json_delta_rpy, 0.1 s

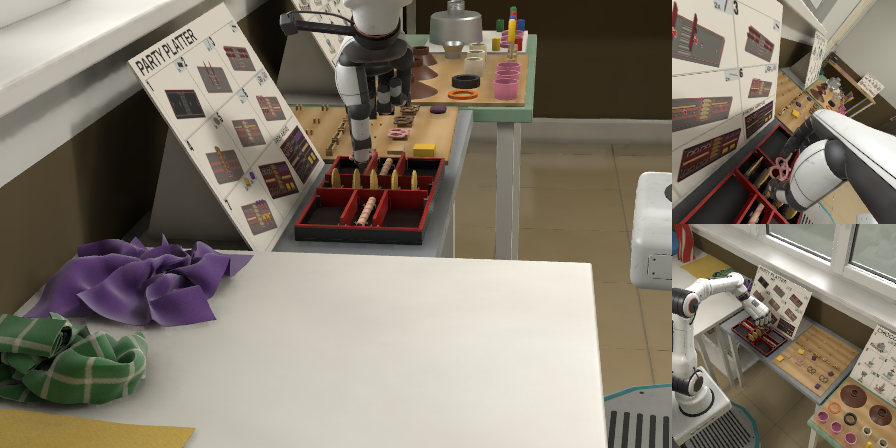R 570 133 816, 0 -1 -100, 31 -95 1, 24, tips 21 35 176, 22 98 178, 9 63 94, -14 59 85, -30 57 76. Base. Camera 168 1582 1266, 27 -89 -35, -96 -28 -4

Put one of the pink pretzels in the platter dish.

{"arm": {"position": {"x": 5.8, "y": 21.7, "z": -1.3}, "grip": 0.06}}
